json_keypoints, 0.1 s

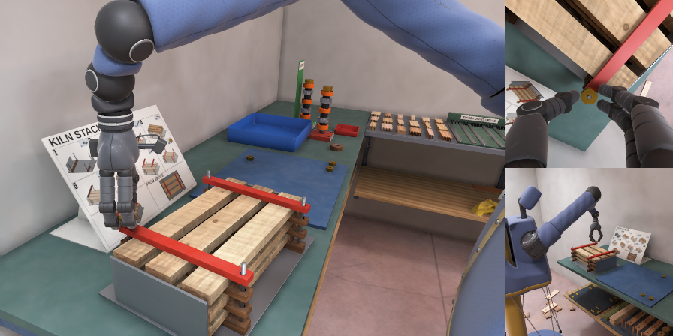R 741 296 1014, 0 0 -100, -70 72 0, 31, tips 0 -27 177, 15 26 178, -15 26 178. Base. Camera 193 617 1372, 55 -74 -39, -79 -61 5
{"arm": {"points": [741.0, 296.8, 1133.6, 759.1, 278.2, 1013.8, 723.6, 314.5, 1013.5], "thumb": [0.0, -27.4, 176.6], "index": [15.2, 25.7, 177.7], "middle": [-15.2, 26.0, 178.2]}, "base": [0.0, 0.0, 0.000]}

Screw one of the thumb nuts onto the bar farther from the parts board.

{"arm": {"points": [742.1, 297.4, 1134.5, 766.5, 289.0, 1014.6, 718.5, 305.3, 1014.4], "thumb": [0.0, -26.8, 176.5], "index": [15.2, 25.9, 177.6], "middle": [-15.2, 25.2, 178.1]}, "base": [-0.1, 0.0, 0.000]}
